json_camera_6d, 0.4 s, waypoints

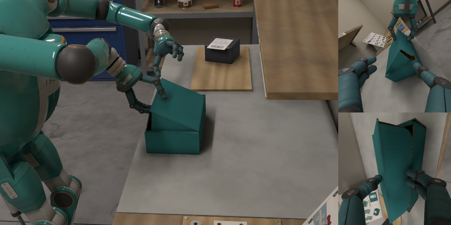R -44 -32 1463, 71 65 25, -69 58 44, 50, tips 0 -36 145, 12 32 146, -12 31 145. L -5 -162 1615, 12 68 -72, -66 59 45, 79, tips 0 49 145, 12 -47 147, -12 -48 146. Base. Camera 1602, -6 -87 -49
{"right": {"position": [-0.044, -0.032, 1.463], "rotation": [-0.143, 0.488, -0.861, -0.687, 0.577, 0.441], "gripper": 0.050, "thumb": [0.000, -0.036, 0.145], "index": [0.012, 0.032, 0.146], "middle": [-0.012, 0.031, 0.145]}, "left": {"position": [-0.005, -0.162, 1.615], "rotation": [-0.738, -0.426, -0.523, -0.664, 0.595, 0.453], "gripper": 0.079, "thumb": [0.000, 0.049, 0.145], "index": [0.012, -0.047, 0.147], "middle": [-0.012, -0.048, 0.146]}, "base": [0.000, 0.000, 0.000]}

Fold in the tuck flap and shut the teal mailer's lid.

{"right": {"position": [-0.039, -0.032, 1.462], "rotation": [-0.143, 0.484, -0.863, -0.596, 0.654, 0.465], "gripper": 0.031, "thumb": [0.000, -0.029, 0.144], "index": [0.012, 0.028, 0.146], "middle": [-0.012, 0.028, 0.146]}, "left": {"position": [-0.005, -0.162, 1.615], "rotation": [-0.738, -0.426, -0.523, -0.664, 0.594, 0.453], "gripper": 0.080, "thumb": [0.000, 0.049, 0.145], "index": [0.012, -0.048, 0.147], "middle": [-0.012, -0.048, 0.146]}, "base": [0.000, 0.000, 0.000]}
